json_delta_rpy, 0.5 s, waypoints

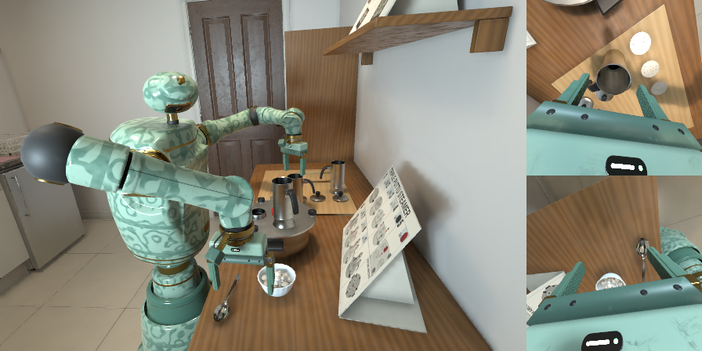R 364 -421 961, 0 0 -100, -99 10 0, 110. L 489 219 1007, 0 -1 -100, -69 72 0, 84. Base. Camera 474 -916 1388, -10 94 -33, 99 8 -6

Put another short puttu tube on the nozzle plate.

{"right": {"position": {"x": 0.0, "y": 0.1, "z": 0.0}}, "left": {"position": {"x": 1.6, "y": 0.4, "z": -37.2}, "rotation": {"roll": 0.0, "pitch": 0.0, "yaw": 0.1}}, "base": {"forward": 0.1, "left": -0.1, "turn_left": 0.0}}
